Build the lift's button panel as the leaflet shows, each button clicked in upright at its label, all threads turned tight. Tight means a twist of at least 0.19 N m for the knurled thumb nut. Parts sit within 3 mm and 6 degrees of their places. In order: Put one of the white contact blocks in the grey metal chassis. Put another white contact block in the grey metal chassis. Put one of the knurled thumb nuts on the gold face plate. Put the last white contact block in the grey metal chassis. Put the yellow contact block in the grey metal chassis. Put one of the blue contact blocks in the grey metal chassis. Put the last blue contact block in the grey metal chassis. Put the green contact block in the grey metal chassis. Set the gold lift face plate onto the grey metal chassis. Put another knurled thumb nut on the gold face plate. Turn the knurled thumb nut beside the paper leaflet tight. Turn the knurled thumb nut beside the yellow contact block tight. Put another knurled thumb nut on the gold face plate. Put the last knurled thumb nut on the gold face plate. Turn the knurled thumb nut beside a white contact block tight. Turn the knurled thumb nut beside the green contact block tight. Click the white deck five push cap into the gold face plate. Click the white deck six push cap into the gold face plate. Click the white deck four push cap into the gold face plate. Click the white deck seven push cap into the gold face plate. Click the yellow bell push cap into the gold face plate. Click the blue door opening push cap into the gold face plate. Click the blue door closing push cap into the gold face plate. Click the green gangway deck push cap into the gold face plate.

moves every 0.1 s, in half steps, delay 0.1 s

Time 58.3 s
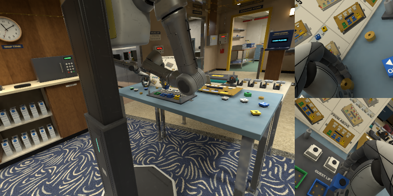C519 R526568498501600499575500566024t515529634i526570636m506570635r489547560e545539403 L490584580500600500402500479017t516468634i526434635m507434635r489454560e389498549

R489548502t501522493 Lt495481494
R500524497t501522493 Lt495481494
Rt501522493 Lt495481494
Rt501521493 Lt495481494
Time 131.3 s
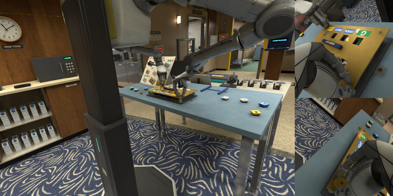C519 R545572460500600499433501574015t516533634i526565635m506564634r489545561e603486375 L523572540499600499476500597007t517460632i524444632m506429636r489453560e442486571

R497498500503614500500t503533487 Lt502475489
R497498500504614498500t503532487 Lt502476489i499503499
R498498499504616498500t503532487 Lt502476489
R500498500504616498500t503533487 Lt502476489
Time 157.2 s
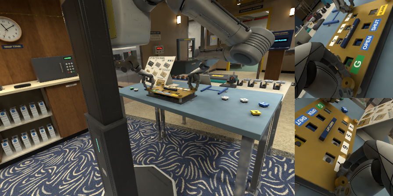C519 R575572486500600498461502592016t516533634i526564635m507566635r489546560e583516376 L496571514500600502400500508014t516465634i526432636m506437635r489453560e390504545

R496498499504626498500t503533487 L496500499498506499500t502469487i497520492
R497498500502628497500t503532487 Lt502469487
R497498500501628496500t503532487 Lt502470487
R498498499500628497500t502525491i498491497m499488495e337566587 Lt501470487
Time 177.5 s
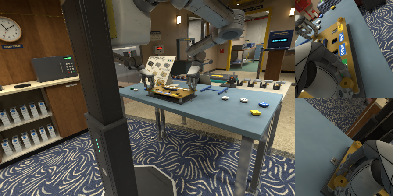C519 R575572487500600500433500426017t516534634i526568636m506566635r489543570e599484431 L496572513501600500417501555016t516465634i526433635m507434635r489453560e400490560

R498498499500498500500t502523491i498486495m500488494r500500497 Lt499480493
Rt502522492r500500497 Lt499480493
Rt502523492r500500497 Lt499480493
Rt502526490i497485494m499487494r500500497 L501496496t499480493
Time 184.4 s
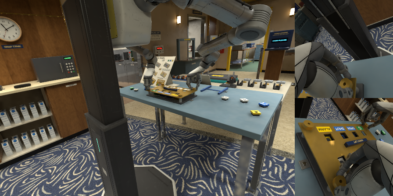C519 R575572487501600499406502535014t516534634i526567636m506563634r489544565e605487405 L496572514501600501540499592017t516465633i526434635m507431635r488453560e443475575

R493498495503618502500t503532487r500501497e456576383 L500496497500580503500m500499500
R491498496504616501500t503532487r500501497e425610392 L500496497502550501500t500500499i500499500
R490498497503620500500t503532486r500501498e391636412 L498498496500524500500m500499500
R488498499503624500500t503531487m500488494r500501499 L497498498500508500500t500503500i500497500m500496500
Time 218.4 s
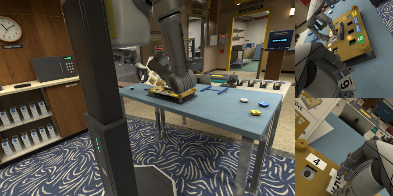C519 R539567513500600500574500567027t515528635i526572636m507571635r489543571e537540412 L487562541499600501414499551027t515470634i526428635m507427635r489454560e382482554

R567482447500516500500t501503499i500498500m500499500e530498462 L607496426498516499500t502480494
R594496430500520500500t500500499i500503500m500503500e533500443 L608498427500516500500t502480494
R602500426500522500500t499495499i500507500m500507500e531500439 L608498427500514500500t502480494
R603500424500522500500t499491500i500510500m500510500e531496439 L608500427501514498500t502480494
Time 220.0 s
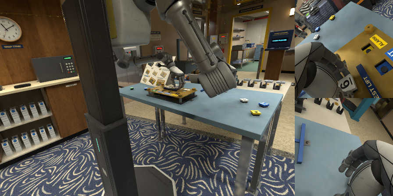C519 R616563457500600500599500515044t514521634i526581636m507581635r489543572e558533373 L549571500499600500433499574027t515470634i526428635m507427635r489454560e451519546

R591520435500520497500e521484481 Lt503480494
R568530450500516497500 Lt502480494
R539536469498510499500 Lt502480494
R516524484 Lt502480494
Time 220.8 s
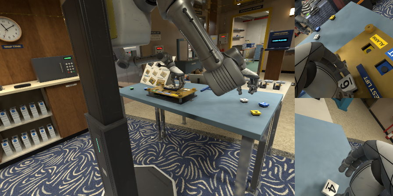C519 R634571443500600500600500501044t514521634i526581636m507581635r489543572e562529368 L549571500500600500433499574027t515470634i526428635m506427635r489454560e451519546

Lt502480494
Lt502480494
Lt502480494
R496498502 L496498502t502480494
Lt502480494
Lt502480494
Lt502480494
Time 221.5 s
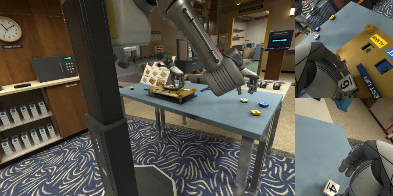C519 R634571444500600500600500501044t514521634i526581636m507581635r489543572e561530368 L549571500500600500433499574027t515470634i526428635m506427635r489454560e450519546

Lt502480494
R497506500 Lt502480494
R498530499 L497496498500498500500t502480494
R500550497t501504500i500496500m500497500 L496498499t502480494
R500554497t501507500i500493500m500493500 L497502500t502480494
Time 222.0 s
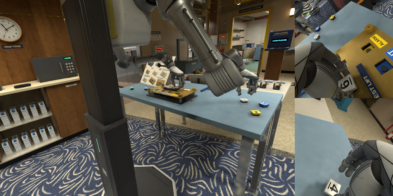C519 R634574444500600500600500501044t514521634i526581636m507581635r489543572e561530368 L548571500499600500432499574027t515470634i526428635m506427635r489454560e450519546

R498542499t502510500i500490500m500491500 L497506500t502480494
R497522498t502510500i500494500m500490500 L498506499t502480494
Rt500501500m500495500 L498504499t502480494
Rt500506498i499496498m500497498r500500499 Lt502480494
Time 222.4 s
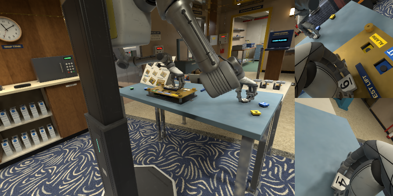C519 R635582443500600500600500501029t515528635i526573636m507573636r489543572e559531369 L548572500499600500432499573027t515470634i526428635m506427635r489454560e450519545

Rt501515496i499492498m500494497r500500497 Lt502480494
Rt502523493i498490497m499491496 Lt501480494
Rt502522494r500500497 Lt501480494
Rt502522493i499489497m500490496r500500497 Lt501480494
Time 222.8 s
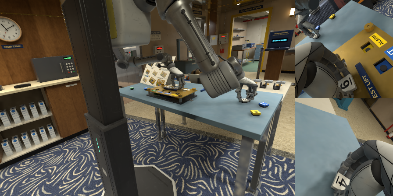C519 R634583443500600500600500501027t515529634i526572635m507572635r489543569e559532369 L548572500499600500432499573027t515470634i526428635m506427635r489454560e450520545

Rt502521493r500500497 Lt501480494
Rt502521494r500500497 Lt501480494
Rt502521494r500501497 Lt501480494
Rt502521494r500501497 Lt501480494
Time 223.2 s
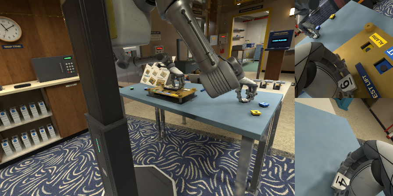C519 R634583443500600500600500501026t515529634i526572635m507572635r489543565e558532369 L548572500499600500432499573027t515470634i526428635m506427635r489454560e450520545

Rt502521494r500501497 Lt501483496i499509498m500509497
Rt502521494r500501498 Lt500493498i500504499m500504499
Rt502521494 Lt500500499i500499500m500499500
Rt502521494r500502499 L497496500t500500499
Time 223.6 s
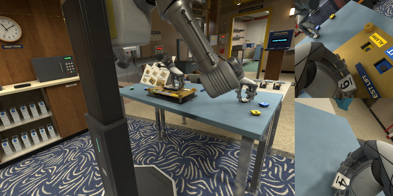C519 R634583443500600500600500501026t515529634i526571635m507572635r489545562e558532369 L548572500499600500432499573027t515471634i526428635m506427635r489454560e450519545

Rt502521494 Lt500499500i500499500m500499500
Rt502521494 Lt500500501i500499500m500499500
Rt502521494 L498498499t500502500i500498500m500498500
Rt502521494 L500486497t500503500i500497500m500497500
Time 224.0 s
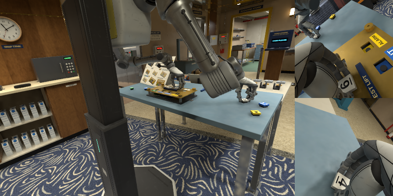C519 R634583443500600500600500501026t515529634i526571635m507572635r489547561e558532369 L548572500499600500432499573031t515473634i526426635m506425635r489454560e450519545

Rt502521494 L502470494t500499500i500502500m501501500r500503508
Rt502521494 L502468494498500499500t501495501i500506500m501506500r500503511
Rt502521494 L500478497t501491501i500509500m500509500
R497498500t502521494 L497488500t502490500i500510500m500510500r500500504
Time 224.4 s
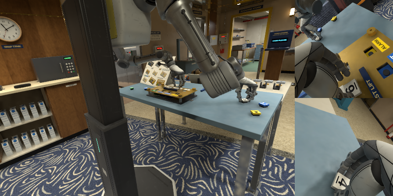C519 R634583443500600500600500501026t515529634i526571635m507572635r489547561e558532369 L549567499500600500432500573030t515472634i526427636m507426635r489457567e451518546

Rt502521494 Lt501495500i500506500m500505500
Rt502521494 Lt501495500i500505500m500506500
Rt502521494 Lt500497499i499502499m500502499
Rt502521494 L498500499t501489497i499507498m500506498r500500498
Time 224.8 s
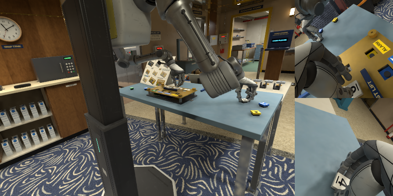C519 R634583443500600500600500501026t515529634i526571635m507572635r489547561e558532369 L549566499500600500432500573011t516464635i526436636m507435636r489457571e451518547

Rt502521494 L498502499t500499500i500501500m500501500r500500501
Rt502521494 L498506499t500496499i500502500m500502500r500500499
Rt502521494 L498510499t500490497i499504499m499505498r500500497
Rt502521494 L496514499t499503501i500498501m500499501r500500501
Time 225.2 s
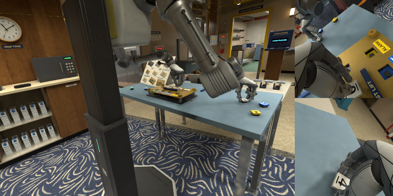C519 R634583443500600500600500501026t515529634i526571635m507572635r489547561e558532369 L549567499500600500432500573002t517458633i525440635m507439635r489457571e451518546

R498496499t502521494 L496516499t499506502r500500502
R497478500t502522494e513492499 L497520500
R497454500t502522494 L498520499m500499500
R485428511500492500500t502522494 L497524500i500499500
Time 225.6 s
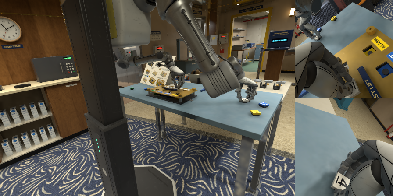C519 R634581443500600500600500501026t515529634i526571635m508572635r489547561e559531369 L549570499500600499432500573004t517459634i525439635m507439635r489456571e451519546

R468414524499480502500t502521494 L497530500
R443420545499464502500t502521493 L498532503t500501500
R423440560499452502500t502522493e517488487 Li501498500
R408464570500444500500t502522494m499490497e515490489 L498532503t500501501
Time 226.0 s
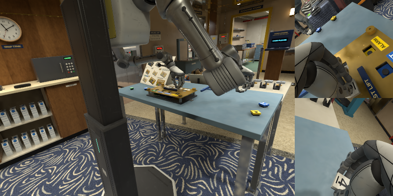C519 R627566448500600500599500515026t515529634i526571635m508572635r489547561e562529367 L549570499500600500432500573005t517460634i525440635m507439635r489456571e451519545

R402480575500440500500t502521494e513492495
R400492578500436503500t502521494 L498524503i501497501m500499501
R400496578500436503500t502521494m499490496 L496516502t499504501i500495501m500496501
R398500577500436503500t502521494 L499504502t498509501i500491501m500492501
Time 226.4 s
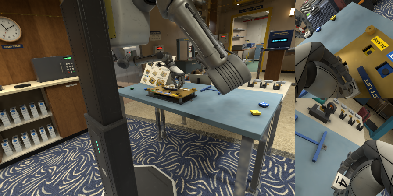C519 R608560463501600499585500553026t515529634i526572635m507572635r489547561e564527366 L549570499499600500432500573005t517460634i526439635m507438635r489456571e452519545

R395498578502436501500t502521494 L497490500t498512501i500489501m500490501
R394496577502436501500t502521493 L493470503t498513502i500494500m500491501e493496503
R392496575502436501500t502521493 L485454504500496497500t499506501i500501500m500498500e487492508
R391496574500438503500t502521494 L450462518500486500500t500499500m500502500e446496510
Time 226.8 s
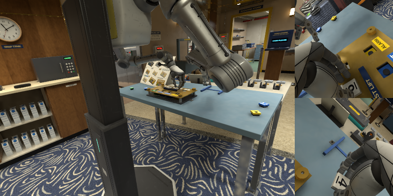C519 R588561479501600499554500584026t515529634i526571635m507572635r489547561e568526371 L549568500499600500432500573025t515470635i526429636m507429636r489456571e451519546

R392498575500438503500t502521494 L409482538500474500500i500501500m500501500
R394498577502436501500t502521494 L381496553500468500500t500501499i500496500m500497500
R394498576502436501500t502521494 L373500557500466500500t499506500i500492500m500493500
R397498576500438503500t502521494 L373502557500464500500t499509500i500490500m500491500
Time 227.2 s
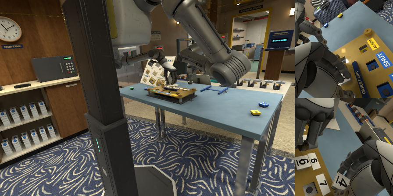C519 R567561494501600499512501599026t515529634i526571635m507572635r489547561e574525383 L534563506500600500422500562024t515470635i526430636m507429636r489456571e432518547

R397498576500436503500t502521494 L374502555502464501500t499508500i500492500m500492500
R398502574500436503500t502521494 L376500554502464501500
R398504574502438504500t502521494 L376500554502464501500e357452462
R402514572502440504500t502521494 L374502555500464503500e362442456
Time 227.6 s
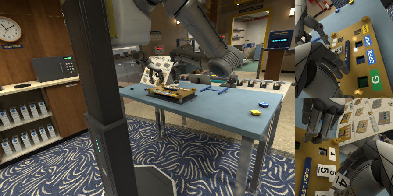C519 R546561510501600499468501595026t515529634i526571635m507572635r489547561e579520403 L509563518500600500408501540044t514479635i526419636m507419636r489456571e400512543

R408524567502444501500t502521494 L374500555500464503500e372432453
R433536546502460501500t502521494 L377500555500464500500
R463542525502478501500t502521494 L379500556502464501500
R487532508t502521494 L388500567502460501500
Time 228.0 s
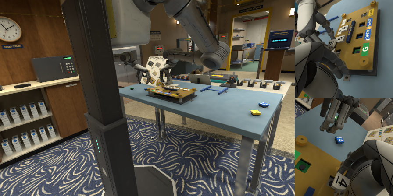C519 R528566523501600499436501577026t515529634i526571635m507572635r489547561e578516424 L483563530500600499401500516045t514480635i526419636m507418636r489456571e373498534

R497512500502498501500t502521494 L402500582502456501500
R502502497t502521494 L428500604502452501500
Rt502521494 L460500621503450502500
Rt502521494 L497500628503452502500
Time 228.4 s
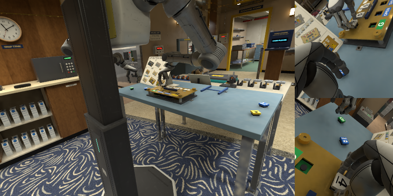C519 R527570524500600500433500574026t515529634i526571635m507572635r489547561e577516426 L463563550500600499402500481045t514480635i526419636m507418636r489456571e358486525

Rt502521494 L528500630502456501500
Rt502521494 L550498626502460501500
Rt502521494 L560498622503462500500
Rt502521494 L566500618503462500500
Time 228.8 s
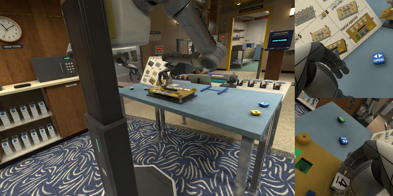C519 R527570525500600500433500574026t515529634i526571635m507572635r489547561e577516426 L467563573500600499410499456045t514480635i526419636m507418636r489456571e366494529

Rt502521494 L564502617503462500500
Rt502521494 L563508614502464501500
Rt502521494 L561516610502466501500
Rt502521494 L550528585503474500500
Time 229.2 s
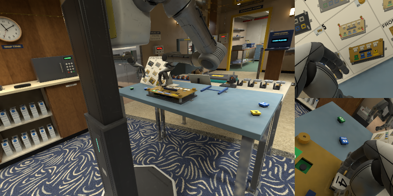C519 R527570524500600500433500574026t515529634i526571635m507572635r489547561e577516426 L482565600500600498426499433045t514480635i526419636m507418636r489456571e390509540

Rt502521494 L532536552504484501500
Rt502521494 L515528523504492501500
Rt502521494 L505512506503496500500
Rt502521494 Lm500499500
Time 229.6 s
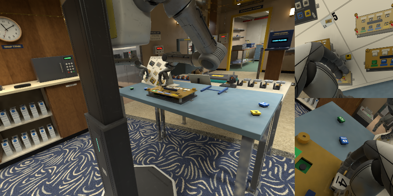C519 R527570524500600500433500574026t515529634i526571635m507572635r489547561e577516426 L488571611500600499434499425044t514480635i526419636m507419635r489456571e399514541

Rt502521494
Rt502521494
Rt502521494
R501498496t502521494 L502496497
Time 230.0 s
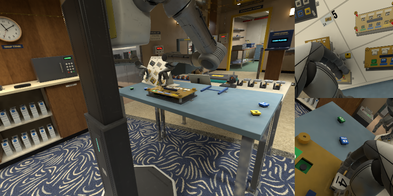C519 R527570524500600500433500574026t515529634i526571635m507572635r489547561e577516426 L488571611500600500434500425045t513480635i526419636m507419635r489456571e399514541

R502498494t502521494
Rt502521494 L502496497
Rt502521494
Rt502521494
